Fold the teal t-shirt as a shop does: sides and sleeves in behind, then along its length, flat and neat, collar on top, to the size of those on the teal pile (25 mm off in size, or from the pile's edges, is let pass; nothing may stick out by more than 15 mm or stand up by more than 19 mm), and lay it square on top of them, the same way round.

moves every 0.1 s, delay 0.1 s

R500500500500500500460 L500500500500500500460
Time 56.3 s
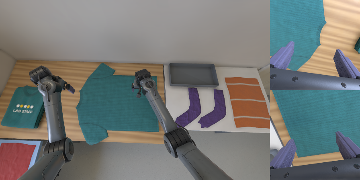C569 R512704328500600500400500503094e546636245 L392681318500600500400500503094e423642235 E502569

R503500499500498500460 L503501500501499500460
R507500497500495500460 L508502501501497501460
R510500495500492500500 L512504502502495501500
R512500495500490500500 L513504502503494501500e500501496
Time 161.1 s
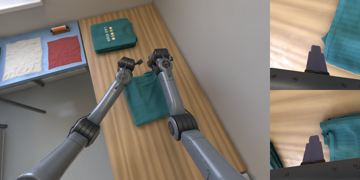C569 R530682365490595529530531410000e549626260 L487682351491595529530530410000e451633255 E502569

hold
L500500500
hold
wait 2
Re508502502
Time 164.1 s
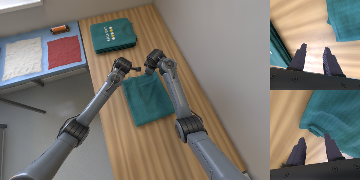C569 R526678352499597523449519416044e556630257 L480674352486590542470537412040e438635254 E502569

R496499489497515502500 L494495501501510504500
R495498489498515502500 L494494502501510505500
R495498489498515502500 L494494503502510505500
R495498488498516502500 L494494502502510505500
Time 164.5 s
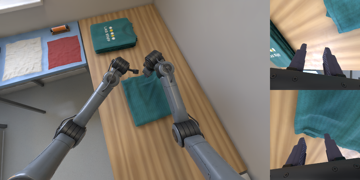C569 R525677347501598519430514430044e554632253 L477671353487588546454536418040e434635253 E502569

R494498488498516502500 L493495501501510505500
R495498488498515503500 L493494502501510504500
R495498489498515503500 L493494502501510504500
R494499489497515502500 L494494502501511505500
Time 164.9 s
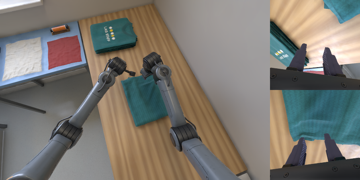C569 R522676342501599516415509448044e552634249 L474669354488586549440533427040e431635252 E502569

R493498488497515502500 L493494502501511505500
R493498488498516502500 L492494503501510505500
R493499488498516502500 L493494502501510505500
R493499489498515503500 L493494502501510504500
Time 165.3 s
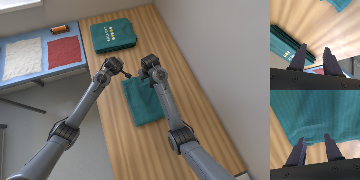C569 R520675337501599512406505467044e550635247 L471667355489585552428530437040e429636252 E502569

R492499489498515503500 L493494503501510504500
R492500489498516502500 L493494503501510505500
R492499489498516502500 L493494502501510505500
R492498490500515503500 L493494502501510505500
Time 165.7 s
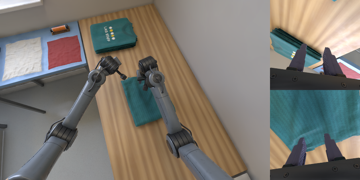C569 R516675332500600509400501491044e549637245 L468664356492583555417525450040e427636251 E502569

R491499490501515503500 L493494503502510504500
R491500490502515503500 L493495502502511504500e493499500
R491499491502515503500 L493495502501511505500e494498500
R491499491502516503500 L493494503501510505500
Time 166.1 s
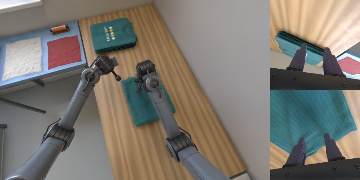C569 R512675327497599512402495517044e549639240 L465661357496581558408519467040e423636250 E502569

R492499491502516503500 L494494503501510504500
R492500490502515502500 L493494502501510505500
R490499491502515503500 L493494502501510505500
R490499492502515503500 L494494503501510505500
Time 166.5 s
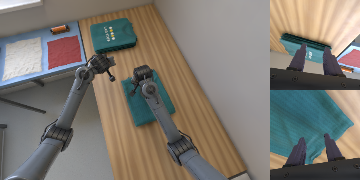C569 R508674323496599516409490540044e550641237 L462659358499580560402512482040e422636249 E502569

R491499492502515503500 L494495503501510504500
R492499491502515503500 L494495503501511504500
R491499491502515503500 L494495502501511505500
R491500492502516503500 L494495503501510505500
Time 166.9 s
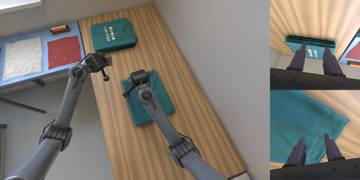C569 R504674320496598520421485559044e553642235 L459656359503579561400505498040e421635250 E502569

R491499493502516503500 L494495503501510505500
R491499493502515503500 L494495503501510505500
R491499493502515503500 L494496503502510504500
R492500493502515502500 L494496503502510504500
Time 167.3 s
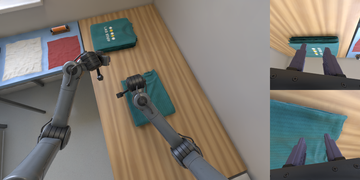C569 R500674316497597524438479576044e555642235 L457654361507578562401498514040e420634251 E502569

R493500494502514502500 L495496502501509504500
R496499497501508502500 L498497502500506503500
hold
R500500500 L500500500500500500500
